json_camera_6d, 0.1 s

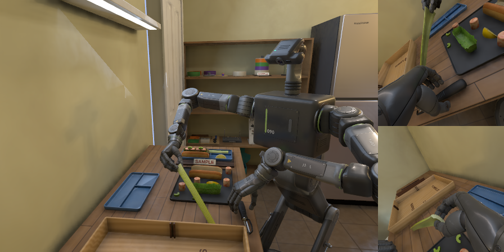R -46 167 948, 48 66 -58, -84 16 -52, 7, tips 15 33 124, 24 55 125, 7 55 126, -10 43 56, -22 42 51. L 198 296 864, 2 96 27, 100 -1 -3, 44, tips 15 -17 124, 20 -76 125, 4 -76 125, -12 -77 122, -28 -79 109. Base. Camera 1404, -2 -97 -26
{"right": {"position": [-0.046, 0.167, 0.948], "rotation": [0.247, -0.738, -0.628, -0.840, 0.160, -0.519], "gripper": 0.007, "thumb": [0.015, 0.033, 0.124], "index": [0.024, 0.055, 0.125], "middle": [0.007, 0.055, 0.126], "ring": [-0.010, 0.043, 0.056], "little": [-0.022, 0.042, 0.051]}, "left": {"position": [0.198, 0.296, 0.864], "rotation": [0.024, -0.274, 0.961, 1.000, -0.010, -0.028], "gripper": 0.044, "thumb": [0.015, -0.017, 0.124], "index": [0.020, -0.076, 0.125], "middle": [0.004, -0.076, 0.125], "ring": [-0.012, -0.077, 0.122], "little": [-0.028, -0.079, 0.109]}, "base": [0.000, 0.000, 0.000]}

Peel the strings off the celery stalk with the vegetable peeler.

{"right": {"position": [-0.046, 0.167, 0.948], "rotation": [0.248, -0.738, -0.628, -0.840, 0.160, -0.519], "gripper": 0.000, "thumb": [0.017, 0.049, 0.118], "index": [0.022, 0.048, 0.122], "middle": [0.006, 0.046, 0.121], "ring": [-0.011, 0.044, 0.055], "little": [-0.022, 0.042, 0.051]}, "left": {"position": [0.198, 0.308, 0.867], "rotation": [0.023, -0.273, 0.962, 1.000, -0.009, -0.027], "gripper": 0.044, "thumb": [0.015, -0.017, 0.124], "index": [0.021, -0.075, 0.125], "middle": [0.004, -0.077, 0.125], "ring": [-0.012, -0.077, 0.122], "little": [-0.028, -0.079, 0.109]}, "base": [0.000, 0.000, 0.000]}
